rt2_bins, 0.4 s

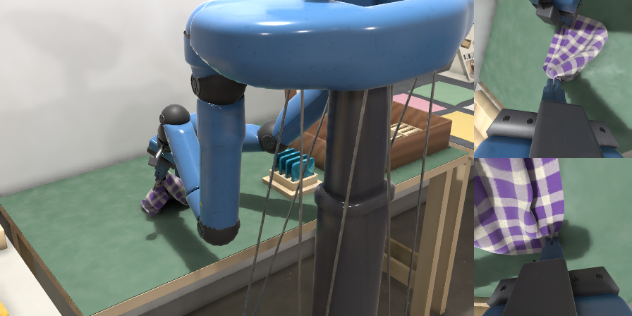R 572 39 813, 0 0 -100, 96 28 0, 2. L 465 167 936, 45 0 -89, -82 -41 -41, 3. Base. Camera -880 863 1678, 74 -53 -42, -59 -81 -1

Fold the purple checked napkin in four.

0 128 128 128 127 128 128 247 118 122 123 128 128 128 245 128 128 128
